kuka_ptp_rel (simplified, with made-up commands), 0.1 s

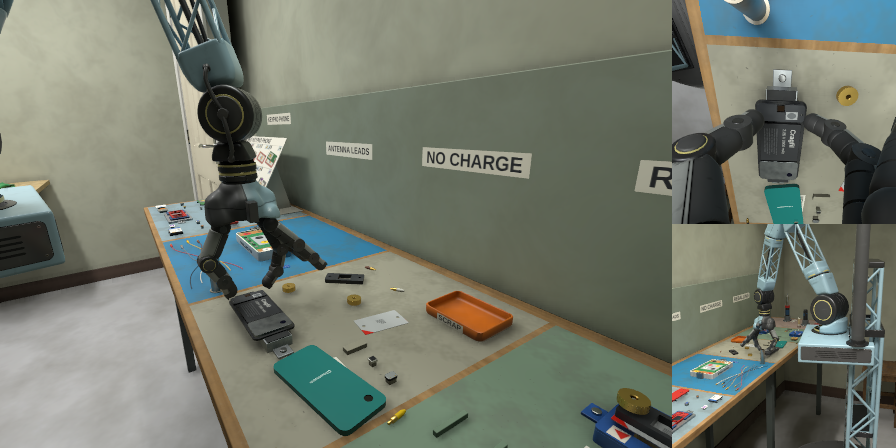R joints 26 23 -7 140 10 18 -29, 407 -219 54, -1 1 -100, 98 -21 -1, 44, tips 0 -35 176, 30 123 159, 0 33 178, -30 125 156. Torso joints 476. Camera 137 -743 316, 65 71 -28, 73 -68 -4

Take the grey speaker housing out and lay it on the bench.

PTP_REL {A1 0.23, A2 0.42, A3 0.21, A4 -0.03, A5 0.13, A6 -0.39, A7 -0.16}
GRIP(43.8)
